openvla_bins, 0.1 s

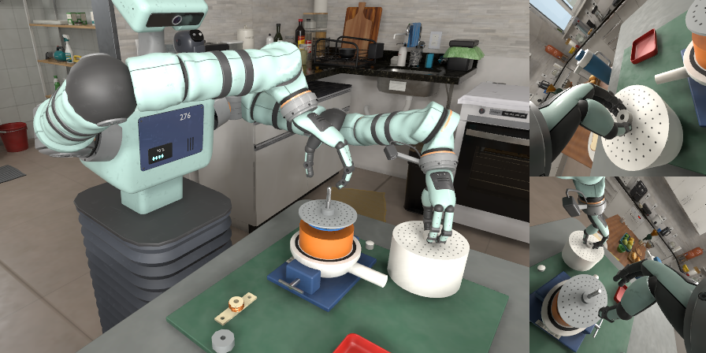R 107 -1 678, -1 92 40, 77 26 -58, 52, tips 13 7 105, 20 72 106, 5 72 105. L 307 104 707, 0 92 40, 0 -40 92, 18, tips 13 -22 104, 21 -53 105, 5 -53 105. Base. Camera 491, 0 -92 -40

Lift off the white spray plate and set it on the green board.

130 128 130 128 128 128 164 128 128 128 128 128 128 128 128 128 127 130 130 128 128 128 11 128 128 128 128 128 128 128 128 128 128 128 128
